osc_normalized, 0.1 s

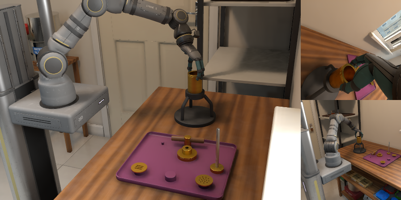R 547 196 183, 0 0 -100, 71 -71 0, 54, tips 10 6 104, 19 73 106, 3 73 106. Base. Camera 856 -967 636, -36 84 -42, 93 37 -5

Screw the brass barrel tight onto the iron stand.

[-0.001, 0.000, 0.002, -0.001, 0.001, 0.209, -0.50, 0.006, 0.008, 0.001, 0.000, 0.000, 0.000, 0.000, 0.000, 0.000, 0.000, 0.000, 0.000]
